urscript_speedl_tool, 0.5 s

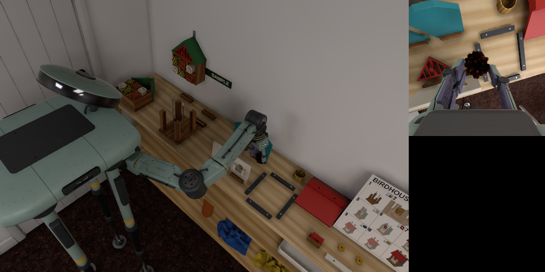R 321 1007 829, 26 96 4, 53 -11 -84, 47. Base. Camera 1187, 4 73 68, 100 -6 0

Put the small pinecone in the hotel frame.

speedl(in_tool([-0.010, -0.193, -0.125, 0.02, 0.13, -0.01]), a=5)
rq_move(173)
set_base([0.000, 0.000, 0.000])
